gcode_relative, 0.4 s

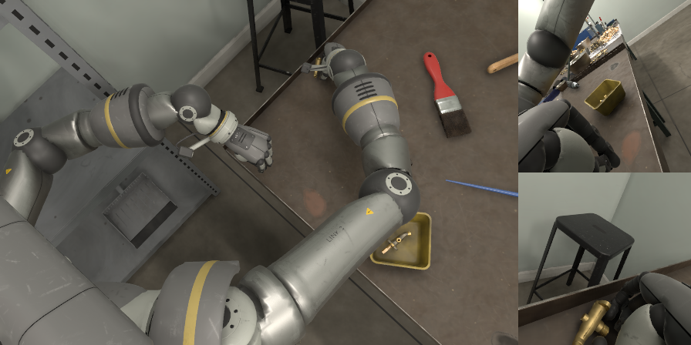R 793 -344 -3, 6 30 -95, 98 -18 1, 10, tips 14 23 90, 15 56 91, 5 36 63, -8 34 56, -18 33 51. L 492 -206 121, -16 -15 -98, 44 88 -20, 0, tips 8 -40 102, 16 -36 103, 6 -38 53, -9 -36 47, -18 -35 43. Camera 240 -333 875, 30 17 -94, -1 -98 -18

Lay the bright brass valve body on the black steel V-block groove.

T1 G91 G1 X-0.1 Y1.1 Z0.5 A0.0 B0.0 C0.0 S2.9
T1 M100 (thumb) 0.0 4.1 -0.1
T1 M100 (index) 0.8 -7.5 0.8
T2 G91 G1 X0.0 Y0.0 Z0.0 A0.0 B0.0 C0.0 S0.3
